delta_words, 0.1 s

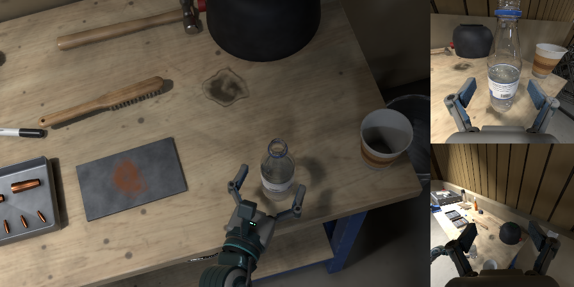R 330 527 425, -82 7 57, 56 -11 82, 96. L 11 984 380, 39 15 91, 92 0 -40, 96. Camera 1066, -9 91 41, 100 10 0

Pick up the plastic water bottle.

R right 0 tipaway 0 L right 7 away 18 tipaway 0
